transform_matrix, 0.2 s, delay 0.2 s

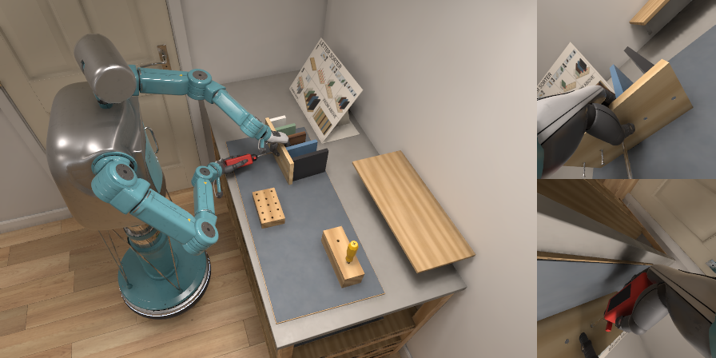R 467 41 69, 99 15 -6, -16 85 -51, 35, tips 7 20 123, 22 69 125, 4 73 126. L 618 27 87, 4 3 -100, -98 -19 -4, 8, tips 14 -43 121, 23 -65 127, 11 -67 127. Base. Camera 302 -980 1219, 16 61 -78, 97 -26 0
right matrix: 0.022 -0.163 0.986 0.467 -0.510 0.847 0.151 0.041 -0.860 -0.507 -0.065 0.069; gripper: 0.035; thumb: 0.007 0.020 0.123; index: 0.022 0.069 0.125; middle: 0.004 0.073 0.126
left matrix: 0.192 -0.981 0.038 0.618 -0.981 -0.191 0.029 0.027 -0.021 -0.043 -0.999 0.087; gripper: 0.008; thumb: 0.014 -0.043 0.121; index: 0.023 -0.065 0.127; middle: 0.011 -0.067 0.127
base: 0.000 0.000 0.000

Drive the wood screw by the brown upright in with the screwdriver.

right matrix: 0.017 -0.162 0.987 0.483 -0.497 0.855 0.148 0.040 -0.867 -0.493 -0.066 0.071; gripper: 0.021; thumb: 0.018 0.056 0.112; index: 0.021 0.047 0.117; middle: 0.004 0.058 0.121
left matrix: 0.174 -0.985 -0.008 0.608 -0.984 -0.174 0.023 0.022 -0.024 0.004 -1.000 0.067; gripper: 0.000; thumb: 0.023 -0.081 0.094; index: 0.019 -0.026 0.105; middle: 0.005 -0.041 0.115
